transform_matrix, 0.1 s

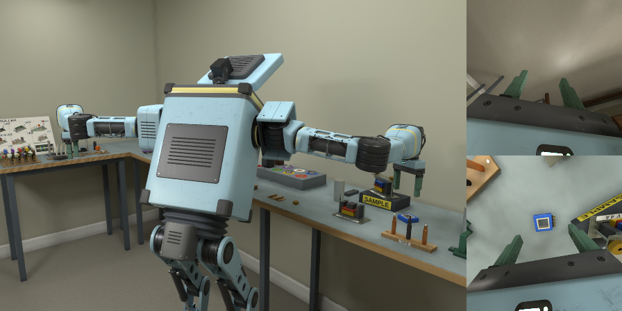R 275 -692 122, -1 0 -100, 74 67 -1, 92. L 120 815 174, 0 0 -100, -91 -41 0, 64. Base. Camera -1225 -632 541, 90 39 -20, 40 -92 -1
right matrix: -0.667 0.745 -0.010 0.275 0.745 0.667 0.002 -0.692 0.008 -0.006 -1.000 0.122; gripper: 0.092
left matrix: 0.414 -0.910 0.000 0.120 -0.910 -0.414 0.001 0.815 -0.001 0.000 -1.000 0.174; gripper: 0.064
base: 0.000 0.000 0.000

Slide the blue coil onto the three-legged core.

right matrix: -0.594 0.805 -0.004 0.278 0.805 0.594 0.002 -0.700 0.004 -0.002 -1.000 0.090
left matrix: 0.415 -0.910 0.000 0.119 -0.910 -0.415 0.001 0.815 -0.001 0.000 -1.000 0.174
